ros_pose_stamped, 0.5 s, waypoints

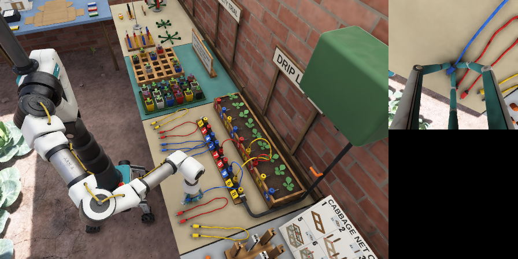R 519 -385 15, -5 -1 -100, 21 -98 0, 19, tips 0 -15 200, 13 8 199, -15 9 199. Base. Camera 469 -840 1156, 10 61 -79, 98 -18 -1
pose: {position: {x: 0.5190, y: -0.3846, z: 0.0151}, orientation: {x: 0.994, y: 0.104, z: -0.028, w: 0.002}}
gripper: {position: 0.0193}
thumb: {thumb_x: 0.0000, thumb_y: -0.0148, thumb_z: 0.1998}
index: {index_x: 0.0134, index_y: 0.0079, index_z: 0.1993}
middle: {middle_x: -0.0155, middle_y: 0.0089, middle_z: 0.1994}
base: {forward: 0.0000, left: 0.0000, turn_left: 0.000}

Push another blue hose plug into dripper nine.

pose: {position: {x: 0.5190, y: -0.3847, z: 0.0150}, orientation: {x: 0.994, y: 0.104, z: -0.033, w: 0.005}}
gripper: {position: 0.0000}
thumb: {thumb_x: 0.0000, thumb_y: -0.0018, thumb_z: 0.1953}
index: {index_x: -0.0007, index_y: -0.0008, index_z: 0.1939}
middle: {middle_x: -0.0012, middle_y: 0.0009, middle_z: 0.1939}
base: {forward: 0.0000, left: 0.0005, turn_left: 0.000}
